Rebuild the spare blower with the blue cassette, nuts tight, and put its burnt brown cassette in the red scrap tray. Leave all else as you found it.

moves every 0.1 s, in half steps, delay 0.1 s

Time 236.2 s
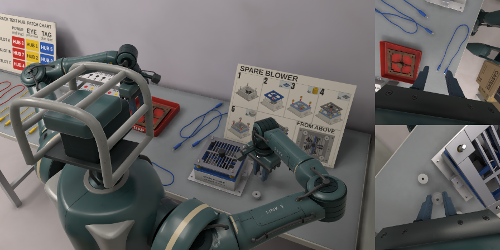C541 R545723439501600501429500571026e565660367 L443688487500600500456500410042e369645482

R447416494498412501500
R432424495499414498500
R424436493499418498500
R427454494500426500500
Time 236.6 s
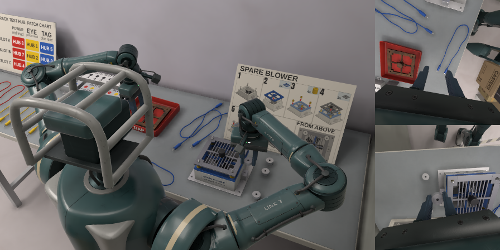C541 R530706438501600500401501513026e563652370 L443688487500600500456500410042e369645482

R438474496500438500500
R464498498500462500500
R490514500498484501500
R500514500
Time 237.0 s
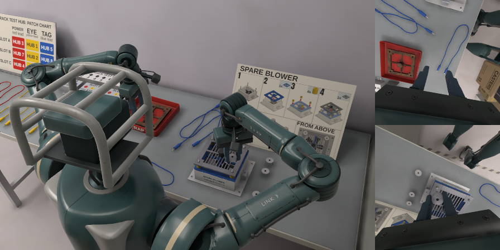C541 R522705437500600500402500481026e561652374 L443688487500600500456500410042e369645482

hold
R500500500
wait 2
R500504500
R502510499
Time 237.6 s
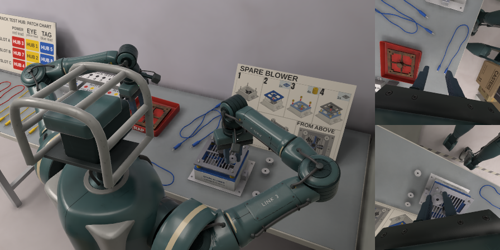C541 R522705437500600500402500481026e561652374 L443688487500600500456500410042e369645482

R502512499
R502510499
R499510498
R499512498
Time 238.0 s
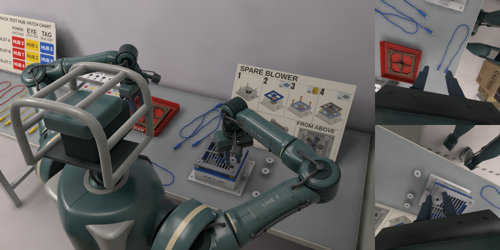C541 R522708437500600500402500481026e561654373 L443688487500600500456500410042e369645482

R500512500e502498496
R502510499
R500510500
R500512500
